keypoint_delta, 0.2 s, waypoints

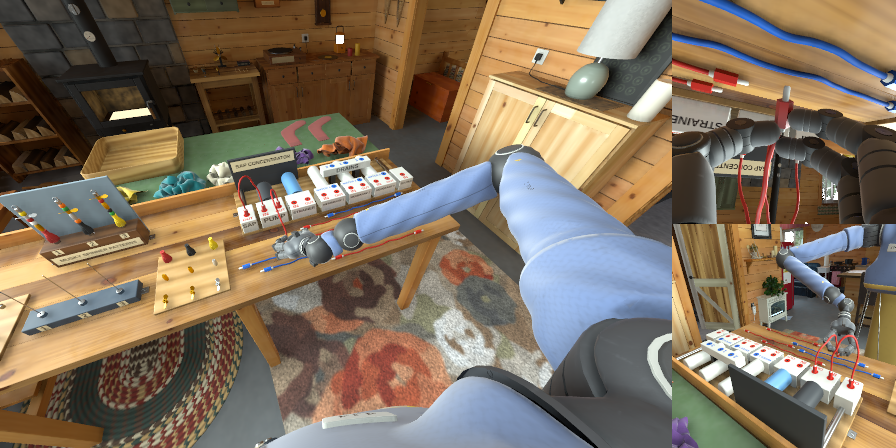R -177 697 599, -51 59 63, -74 7 -67, 0, tips 0 -15 160, 15 13 160, -15 3 160. Base. Head -16 46. Camera 761, 0 71 70, 100 -1 0

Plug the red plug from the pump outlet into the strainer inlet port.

R510484543486482504493482509t500523483i500480489m500484489 B500500500
